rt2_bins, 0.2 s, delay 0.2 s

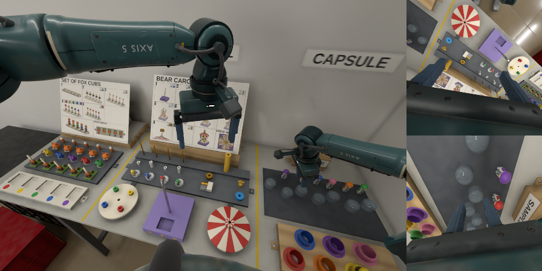R 426 -449 90, -7 -24 -97, 97 -23 -1, 35. L 409 -77 361, 0 0 -100, 0 100 0, 110. Base. Head -10 40. Camera 113 -15 628, 75 -13 -64, -17 -98 0

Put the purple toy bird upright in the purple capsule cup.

0 145 129 124 128 127 126 173 128 128 128 128 128 128 0 128 128 128 128 128
